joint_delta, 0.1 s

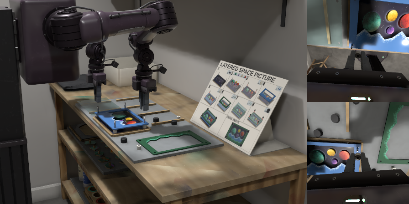R joints 96 1 -111 89 -70 6 -11, 427 53 113, 0 -1 -100, 15 -99 1, 15. L joints 107 69 -128 138 -70 -12 -24, 294 250 112, 0 -1 -100, 1 -100 1, 14. Torso joints 786. Base. Camera -222 -1423 609, 41 87 -28, 91 -42 0

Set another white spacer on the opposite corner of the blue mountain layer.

R497495502498498499508485 L508545494491487498452486 B500500500
